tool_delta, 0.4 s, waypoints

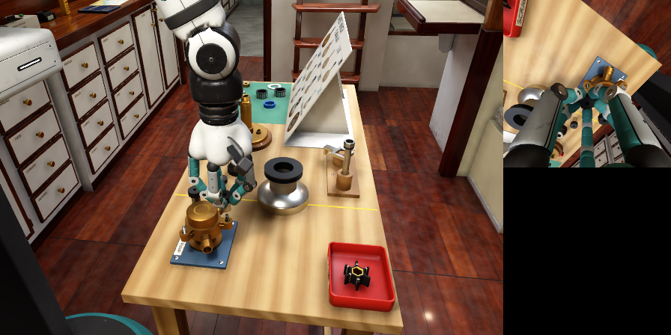R -55 406 520, 0 100 0, -86 0 52, 22, tips 0 -17 146, 16 -5 147, 11 16 147, -12 17 146, -18 -6 146. Base. Camera 529, -1 56 83, 100 2 0

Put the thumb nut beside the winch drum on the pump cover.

R500500508500500500485t500508496i488506493m492488493r507490494l512505493 B500500500
